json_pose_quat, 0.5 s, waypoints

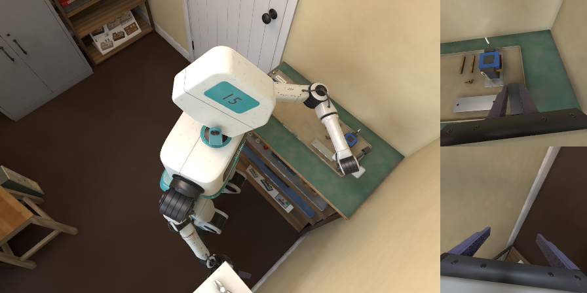R 344 -300 412, 62 14 -77, -78 11 -61, 128. L 578 318 831, 18 52 -84, 94 -33 0, 30. Base. Camera 257 -356 2038, -18 37 -91, 90 44 0
{"right": {"position": [0.344, -0.300, 0.412], "rotation": [0.293, -0.646, 0.684, -0.171], "gripper": 0.128}, "left": {"position": [0.578, 0.318, 0.831], "rotation": [0.165, -0.781, -0.555, -0.233], "gripper": 0.030}, "base": [0.000, 0.000, 0.000]}

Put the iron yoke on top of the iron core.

{"right": {"position": [0.345, -0.300, 0.412]}, "left": {"position": [0.571, 0.357, 0.908], "rotation": [0.163, -0.786, -0.549, -0.234], "gripper": 0.020}}
